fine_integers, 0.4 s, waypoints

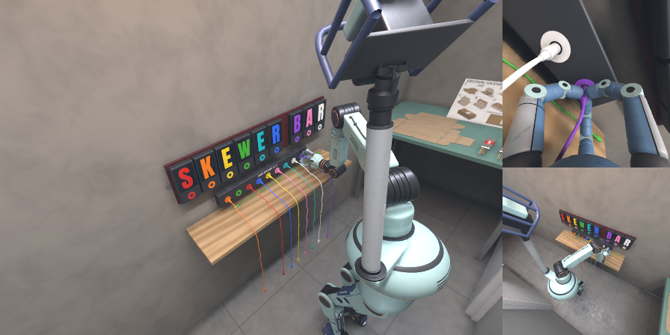R 574 -256 866, 99 -4 -9, 1 -87 50, 7, tips 0 -14 132, 10 2 132, -9 5 132. Base. Camera -243 711 1661, 68 -47 -56, -62 -78 -10
57428,-25561,86632,20188,4977,18152,676,0,-1358,13184,1029,187,13157,-894,469,13217,0,0,0

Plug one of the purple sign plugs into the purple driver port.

57388,-25579,86630,20183,4972,18154,2027,0,930,11087,-1974,-1120,9661,2007,-1139,9620,47,-6,5
